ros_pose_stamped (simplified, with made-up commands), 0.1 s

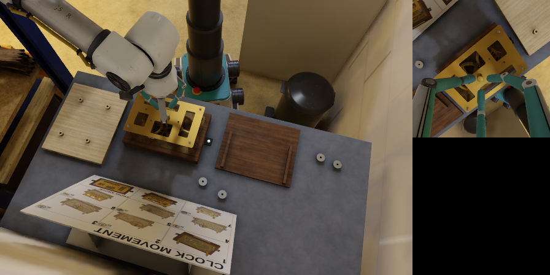R 500 -152 129, -5 -5 -100, -100 -2 5, 25, tips 0 -19 200, 16 9 200, -17 9 200. Base. Camera 893 -77 872, -38 3 -93, 9 100 0
pose: {position: {x: 0.4997, y: -0.1521, z: 0.1287}, orientation: {x: 0.713, y: -0.700, z: -0.001, w: 0.034}}
gripper: {position: 0.0249}
thumb: {thumb_x: 0.0000, thumb_y: -0.0188, thumb_z: 0.1995}
index: {index_x: 0.0161, index_y: 0.0093, index_z: 0.1997}
middle: {middle_x: -0.0166, middle_y: 0.0093, middle_z: 0.1996}
base: {forward: 0.0000, left: 0.0000, turn_left: 0.000}

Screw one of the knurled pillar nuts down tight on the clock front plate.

pose: {position: {x: 0.4997, y: -0.1521, z: 0.1286}, orientation: {x: 0.713, y: -0.700, z: 0.000, w: 0.034}}
gripper: {position: 0.0250}
index: {index_x: 0.0163, index_y: 0.0099, index_z: 0.1993}
middle: {middle_x: -0.0171, middle_y: 0.0096, middle_z: 0.1996}
base: {forward: 0.0000, left: -0.0010, turn_left: 0.011}
